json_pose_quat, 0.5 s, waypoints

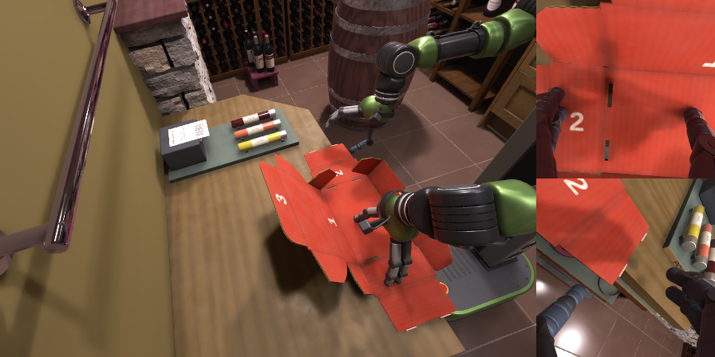R 441 -247 841, 71 -14 -69, 51 -57 64, 89, tips 0 -54 145, 12 53 147, -12 53 147. L 524 84 838, 21 2 -98, -2 -100 -2, 126, tips 0 75 146, 12 -74 147, -12 -74 147. Base. Camera 750 266 1410, -8 -61 -78, -95 28 -12
{"right": {"position": [0.441, -0.247, 0.841], "rotation": [0.237, 0.828, 0.397, 0.317], "gripper": 0.089, "thumb": [0.000, -0.054, 0.145], "index": [0.012, 0.053, 0.147], "middle": [-0.012, 0.053, 0.147]}, "left": {"position": [0.524, 0.084, 0.838], "rotation": [0.010, -0.994, 0.009, -0.106], "gripper": 0.126, "thumb": [0.000, 0.075, 0.146], "index": [0.012, -0.074, 0.147], "middle": [-0.012, -0.074, 0.147]}, "base": [0.000, 0.000, 0.000]}

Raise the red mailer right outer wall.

{"right": {"position": [0.471, -0.247, 0.833], "index": [0.012, 0.053, 0.146], "middle": [-0.012, 0.053, 0.146]}, "left": {"position": [0.521, 0.085, 0.830], "rotation": [0.011, -0.995, 0.011, -0.103], "gripper": 0.118, "thumb": [0.000, 0.070, 0.147], "middle": [-0.012, -0.065, 0.150]}}
